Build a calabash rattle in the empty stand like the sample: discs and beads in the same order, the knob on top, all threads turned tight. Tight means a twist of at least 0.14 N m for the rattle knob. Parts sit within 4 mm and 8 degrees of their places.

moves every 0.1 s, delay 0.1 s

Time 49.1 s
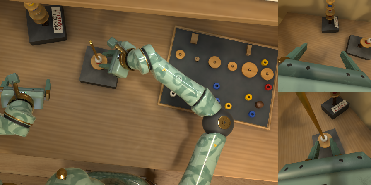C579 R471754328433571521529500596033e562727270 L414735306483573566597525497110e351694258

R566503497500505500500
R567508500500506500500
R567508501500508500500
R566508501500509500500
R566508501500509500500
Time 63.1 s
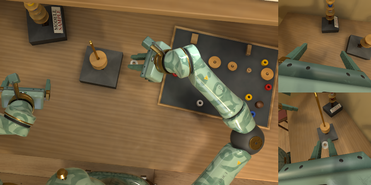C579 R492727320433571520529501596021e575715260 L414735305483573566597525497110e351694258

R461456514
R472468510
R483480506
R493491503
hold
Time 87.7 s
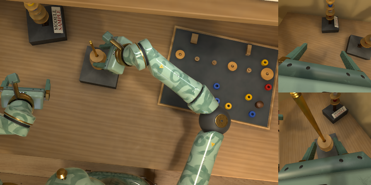C579 R467746329433571520529500596056e558724272 L414735306483573566597525497110e351694258

R560501487
R563509488
R563515490
R564518490
R564518490
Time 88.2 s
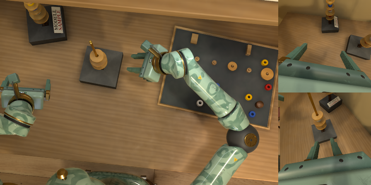C579 R497748323432571521530500596037e579727258 L414735305483573566597525497110e351694258

R564518490
R564518490
R564518490500500499500
R564517491
R564517491
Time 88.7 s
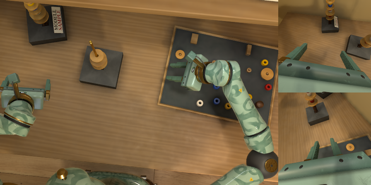C579 R530757318433571521529500596037e594731240 L414735305483573566597525497110e351694258

R563518491
R563518490
R557522491
R547528493
R532529495e501502498
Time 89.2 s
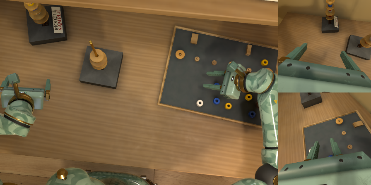C579 R563767313432571521529500596037e599732229 L414735305483573566597525497110e351694258

R516523497e500502500
R505514499
hold
R500501500
R500500500
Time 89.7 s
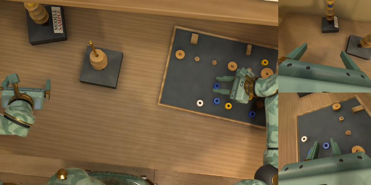C579 R572778312433571521529500596037e599734229 L414735305483573566597525497110e351694258

hold
R500502500
R500506500
R501509500
R500509500
R500507499
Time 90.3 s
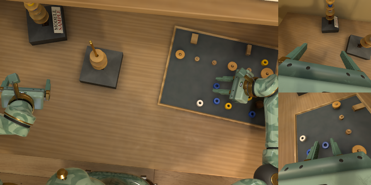C579 R572780312433571521529500596037e599735229 L414735305483573566597525497110e351694258

R500504499
R500502500500500500481
hold
hold
R500499499
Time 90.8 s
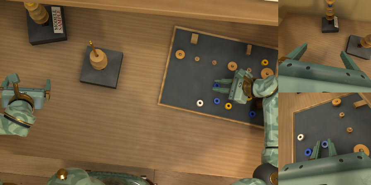C579 R572783312433571521529500596022e598736229 L414735305483573566597525497110e351694258

R500492499
R499478499
R490464501
R475455503
R459453506500499501500
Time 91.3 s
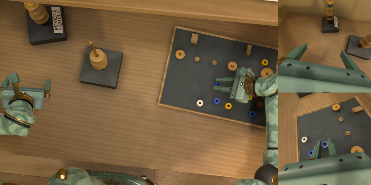C579 R571775312433571521529500596022e599733229 L414735305483573566597525497110e351694258

R448457507
R442460508
R440462508
R440461508
R440462508e484486528
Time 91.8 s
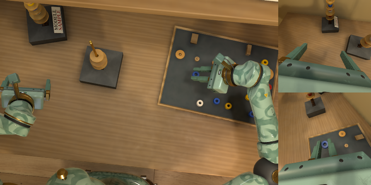C579 R544752316433571520529500596022e596728236 L414735305483573566597525497110e351694258

R440461508e481483529
R441462508
R441462508
R441462508
R441461508
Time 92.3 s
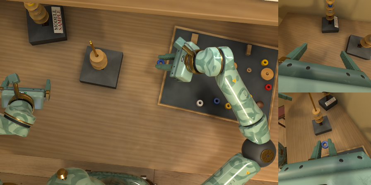C579 R513732321432571520528500596022e585719252 L414735305483573566597525497110e351694258

R440461508
R443463508
R447465507
R457471506
R470480504
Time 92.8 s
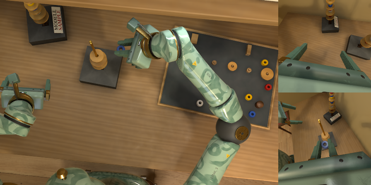C579 R482713326433571520528500596022e563706267 L414735306483573566597525497110e351694258

R484489502
hold
hold
hold
R492500502
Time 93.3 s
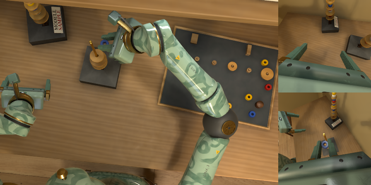C579 R474707327432571520529500596022e555702269 L414735305483573566597525497110e351694258

R483499505
R478499506
R479500506
R484501504
R489501502
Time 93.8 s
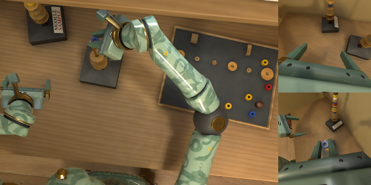C579 R466708329432571520528500596022e548701271 L414735305483573566597525497110e351694258

R495502501
R499505500
R500507499
R500510499
R500515499
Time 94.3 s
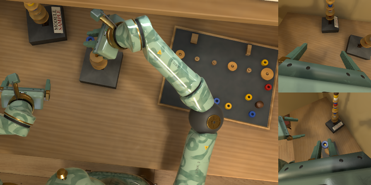C579 R463710330432571520529500596022e546702272 L414735305483573566597525497110e351694258

R500522500
R501529500
R501536499
R500541499
R500543500
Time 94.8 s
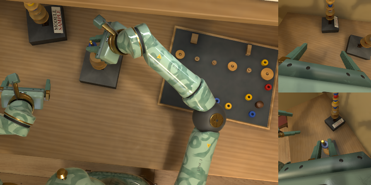C579 R463723330432571520529500596022e550711273 L414735305483573566597525497110e351694258

R500538499
R500529499
R501519499
R500512499
R500507499
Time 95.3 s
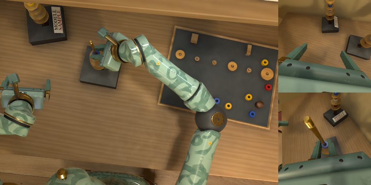C579 R463741330432571520529500596022e554721274 L414735305483573566597525497110e351694258

R500503499
R500501500
hold
hold
R500499499
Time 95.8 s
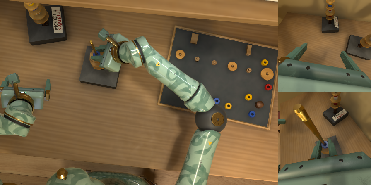C579 R463743330432571520529500596022e554722273 L414735305483573566597525497110e351694258

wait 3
R500498499
hold
R500499499
hold
hold
R500499499500500500515
hold
hold
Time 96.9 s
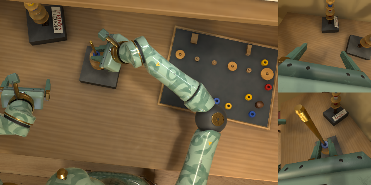C579 R463743330432571520529500596030e554722273 L414735305483573566597525497110e351694258

hold
R506498498
R518494494
R535492490
R551494486
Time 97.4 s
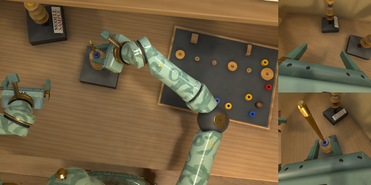C579 R466742329432571520529500596037e557722272 L414735306483573566597525497110e351694258

R561500485
R565507485
R565512487
R565514487
R566515486
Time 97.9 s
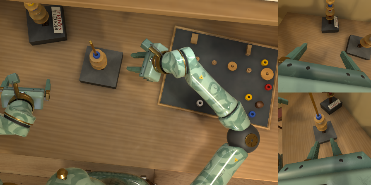C579 R497743322432570521529500596037e579725258 L414735305483573566597525497110e351694258

R566515486
R566514487500500499500
R566515487
R566515487
R566515487
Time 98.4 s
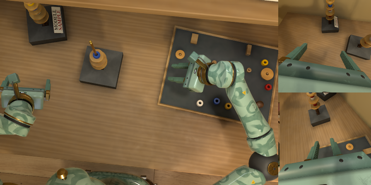C579 R531751316432571521529499596037e595729238 L414735305483573566597525497110e351694258

R565514487
R565514487
R566514487
R566515487e504496488
R566515487
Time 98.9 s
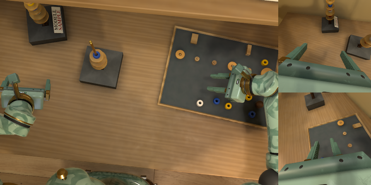C579 R566759309432571521529500596037e600729225 L414735305483573566597525497110e351694258

R566515487
R560519488
R551526490
R536528493
R518524496
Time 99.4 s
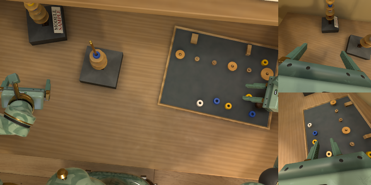C579 R598768302432570521529500596037e600729227 L414735305483573566597525497110e351694258

R506516498
hold
R500502500
hold
hold
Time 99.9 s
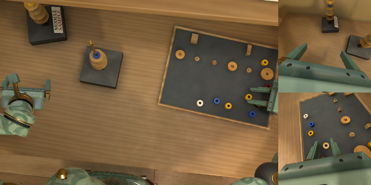C579 R603776301432571521529500596037e598732230 L414735305483573566597525497110e351694258

hold
R499505500
R499512500500501500500
R500515499
R500513499
R500508500
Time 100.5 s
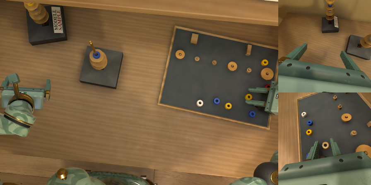C579 R602780301433571521530500595037e598733230 L414735305483573566597525497110e351694258

R500504500500500500482
hold
hold
hold
R500497499
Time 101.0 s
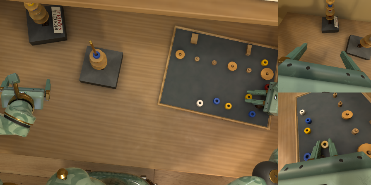C579 R602783302433571521530500595024e598734231 L414735305483573566597525497110e351694258

R499485499500500500493
R496472500500500500504
R483461503
R467458506
R452461508
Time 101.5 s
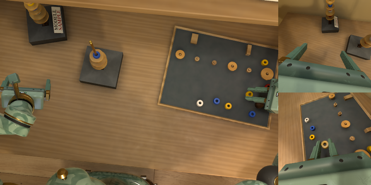C579 R598770303433571521530500595024e599731228 L414735305483573566597525497110e351694258

R442465510
R438468512
R437469512
R437469512e496493512
R437469512
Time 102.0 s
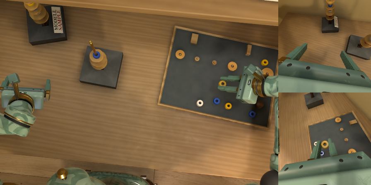C579 R567753308433571521530500595024e601728225 L414735305483573566597525497110e351694258

R437469512
R438469512
R437469512
R437469512
R438469511
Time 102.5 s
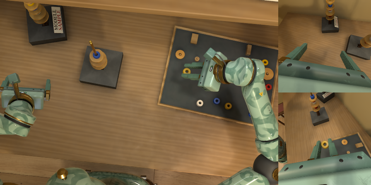C579 R534737315433571521530500596024e595724238 L414735305483573566597525497110e351694258

R438469511
R438469511e469480534
R438469512
R438469512
R439470511
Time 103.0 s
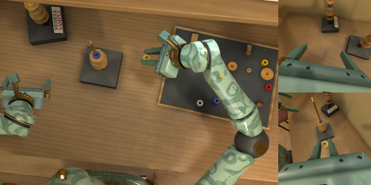C579 R501720321433571520529500596024e580714256 L414735305483573566597525497110e351694258

R443471511
R449474510
R462480507
R477488505
R491494503
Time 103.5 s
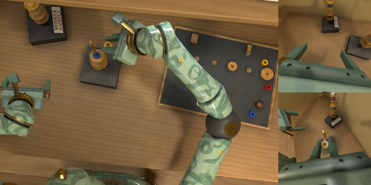C579 R475708326433571521530500596024e557703268 L414735305483573566597525497110e351694258

hold
hold
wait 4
R500500500
hold
R500500499
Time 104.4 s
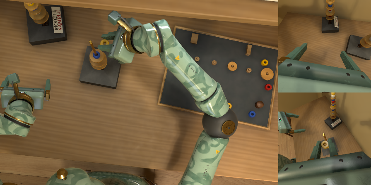C579 R474707327433571521530500595024e555702269 L414735305483573566597525497110e351694258

hold
R499499499
R491499502
R483499504
R479500505
R479500505
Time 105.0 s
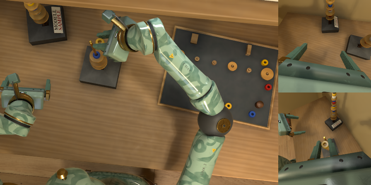C579 R469707328433571521530500596024e552702270 L414735305483573566597525497110e351694258

R483500504
R489501502
R495503501
R499505500
R500507499
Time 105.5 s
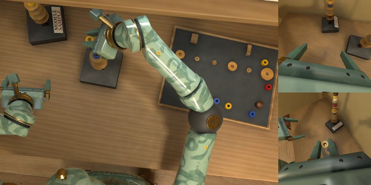C579 R463709330433571521530500595024e545702272 L414735305483573566597525497110e351694258

R500509499
R500513499
R500519500
R501527499
R501533499
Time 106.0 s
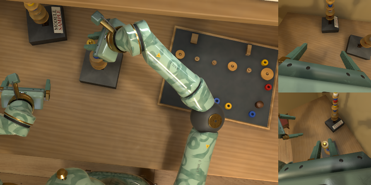C579 R462716330433571521530500595024e547706273 L414735305483573566597525497110e351694258

R500537499
R500539499
R500534499
R500526499
R500517500
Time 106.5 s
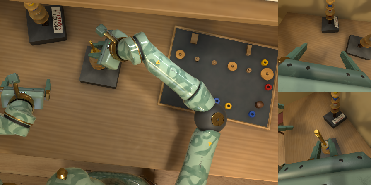C579 R463735330433571521530500595024e552717274 L414735306483573566597525497110e351694258

R500511500
R501506499
R501503499
R500501499
hold
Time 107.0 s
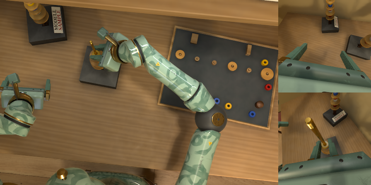C579 R463740330433571521530500595024e553721274 L414735305483573566597525497110e351694258

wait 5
R499498499
hold
hold
hold
R501500500500500500532
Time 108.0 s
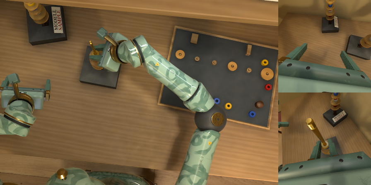C579 R462740330433571521530500595024e553721274 L414735305483573566597525497110e351694258

hold
hold
R500499499
R506497497
R518494493
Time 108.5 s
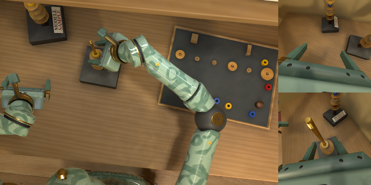C579 R463740330433571521530500595056e553721274 L414735305483573566597525497110e351694258

R535492490
R553494490500501500500
R563500492500504500500
R567508495500506500500
R568514498499508500500
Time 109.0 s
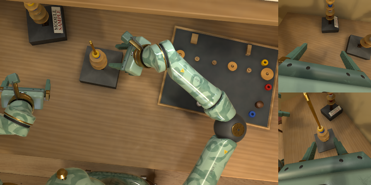C579 R483738326433571523532500595056e570721265 L414735305483573566597525497110e351694258

R568516499499509500500
R568515499500511500500
R567515499500512500500
R567515499499513500500
R567515499500513500500
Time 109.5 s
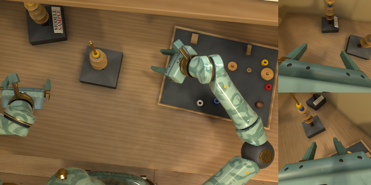C579 R519746326438570535549500587056e589727247 L414735305483573566597525497110e351694258

R567514499500514499500
R568514499500514499500
R568515499500514500500
R568515500500514500500
R567514499500514500500
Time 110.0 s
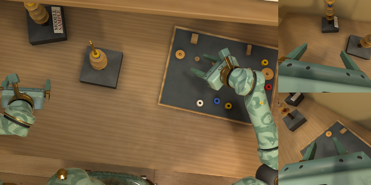C579 R555754325449570549569500572056e599730229 L414735305483573566597525497110e351694258

R567514499500513500500
R567515499500512499500
R567515499500511499500
R567515499500509500500e500499501
R567514499500508500500
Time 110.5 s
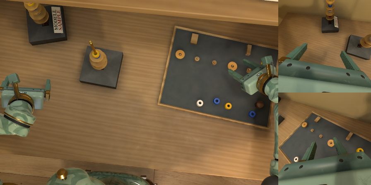C579 R591762325461571559584500555056e602731221 L414735305483573566597525497110e351694258

R562518500500506499500
R552525500
R536527500
R518524500
R505516501
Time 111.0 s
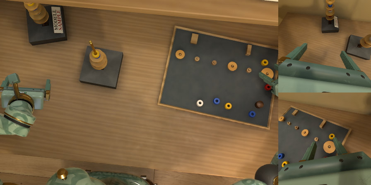C579 R621773324466570562588501548056e598733230 L414735305483573566597525497110e351694258

hold
hold
hold
hold
hold
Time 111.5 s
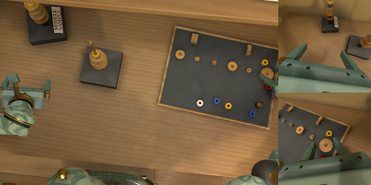C579 R622777325466571562588500548056e597735232 L414735305483573566597525497110e351694258

R500504500500501500500
R500508500
R500510500
R500508500
R500505500
R500503499500500500485
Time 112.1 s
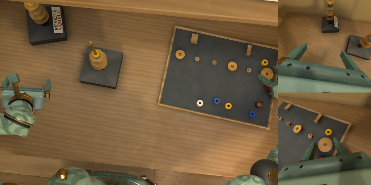C579 R622781325467571562588500547056e597736233 L414735305483573566597525497110e351694258

hold
hold
hold
R500497499
R500486499500501500492
